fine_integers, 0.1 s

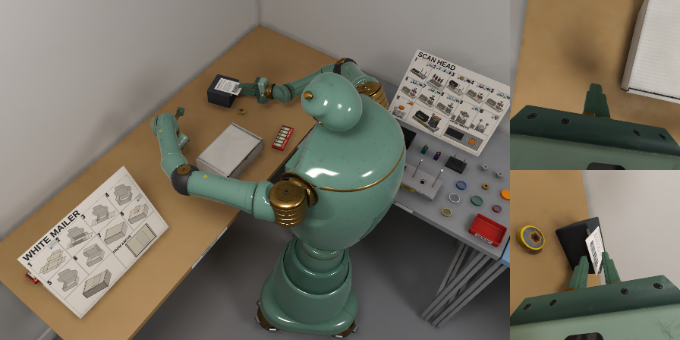R 639 -339 943, 94 25 -22, 21 5 98, 26. L 623 88 1000, 17 -37 -91, -98 0 -19, 0. Base. Camera -246 805 2301, 34 -48 -81, -81 -58 0
63869,-33935,94290,12260,15727,12681,2565,62263,8838,99973,20423,-21186,6003,0,0,0,0

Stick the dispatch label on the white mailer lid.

64424,-33728,94073,12197,15647,12725,2566,62255,8840,99974,20418,-21185,6000,0,-2,7,0
